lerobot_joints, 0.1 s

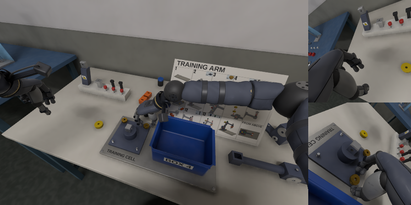R joints 89 25 -100 100 90 -43 -4, 478 51 52, 0 -1 -100, 20 98 -1, 35, tips 15 22 125, 23 72 126, 7 72 125, -10 40 66, -21 39 60. L joints 126 87 -107 132 69 -89 68, 430 379 203, 0 0 -100, -91 -42 0, 38, tips 15 -20 124, 24 -73 125, 6 -73 125, -10 -40 66, -22 -39 60. Torso joints 569. Base. Head 2 44. Camera 132 3 524, 71 3 -70, 4 -100 0
{"right_j1.pos": 89.4, "right_j2.pos": 24.6, "right_j3.pos": -100.1, "right_j4.pos": 100.2, "right_j5.pos": 90.0, "right_j6.pos": -43.3, "right_j7.pos": -3.9, "right_grip.pos": 36, "right_thumb_x.pos": 15.3, "right_thumb_y.pos": 21.9, "right_thumb_z.pos": 124.5, "right_index_x.pos": 23.3, "right_index_y.pos": 71.7, "right_index_z.pos": 125.7, "right_middle_x.pos": 6.6, "right_middle_y.pos": 71.6, "right_middle_z.pos": 125.0, "right_ring_x.pos": -9.6, "right_ring_y.pos": 40.2, "right_ring_z.pos": 66.2, "right_little_x.pos": -21.3, "right_little_y.pos": 39.0, "right_little_z.pos": 59.7, "left_j1.pos": 125.6, "left_j2.pos": 86.6, "left_j3.pos": -107.3, "left_j4.pos": 131.6, "left_j5.pos": 69.0, "left_j6.pos": -88.6, "left_j7.pos": 67.7, "left_grip.pos": 39, "left_thumb_x.pos": 15.3, "left_thumb_y.pos": -20.2, "left_thumb_z.pos": 124.0, "left_index_x.pos": 23.9, "left_index_y.pos": -73.1, "left_index_z.pos": 125.4, "left_middle_x.pos": 6.2, "left_middle_y.pos": -73.0, "left_middle_z.pos": 124.9, "left_ring_x.pos": -9.9, "left_ring_y.pos": -40.1, "left_ring_z.pos": 65.7, "left_little_x.pos": -21.5, "left_little_y.pos": -38.8, "left_little_z.pos": 60.0, "t1.pos": 568.9, "forward.pos": 0.0, "left.pos": 0.0, "turn_left.pos": 0.0, "pan.pos": 2.1, "tilt.pos": 44.3}

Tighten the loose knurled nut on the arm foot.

{"right_j1.pos": 85.3, "right_j2.pos": 22.5, "right_j3.pos": -95.0, "right_j4.pos": 92.2, "right_j5.pos": 105.3, "right_j6.pos": -51.4, "right_j7.pos": -34.5, "right_grip.pos": 37, "right_thumb_x.pos": 14.9, "right_thumb_y.pos": 21.8, "right_thumb_z.pos": 124.1, "right_index_x.pos": 23.3, "right_index_y.pos": 71.6, "right_index_z.pos": 125.7, "right_middle_x.pos": 6.6, "right_middle_y.pos": 71.6, "right_middle_z.pos": 125.0, "right_ring_x.pos": -9.6, "right_ring_y.pos": 40.2, "right_ring_z.pos": 66.3, "right_little_x.pos": -20.9, "right_little_y.pos": 39.1, "right_little_z.pos": 59.2, "left_j1.pos": 125.3, "left_j2.pos": 86.8, "left_j3.pos": -107.5, "left_j4.pos": 131.7, "left_j5.pos": 68.5, "left_j6.pos": -88.2, "left_j7.pos": 67.9, "left_grip.pos": 40, "left_thumb_x.pos": 15.2, "left_thumb_y.pos": -20.3, "left_thumb_z.pos": 124.0, "left_index_x.pos": 23.8, "left_index_y.pos": -72.4, "left_index_z.pos": 125.4, "left_middle_x.pos": 6.2, "left_middle_y.pos": -73.9, "left_middle_z.pos": 124.9, "left_ring_x.pos": -9.9, "left_ring_y.pos": -40.0, "left_ring_z.pos": 65.8, "left_little_x.pos": -21.1, "left_little_y.pos": -38.8, "left_little_z.pos": 59.5, "t1.pos": 571.9, "forward.pos": 0.0, "left.pos": 0.0, "turn_left.pos": 0.0, "pan.pos": 2.1, "tilt.pos": 44.3}
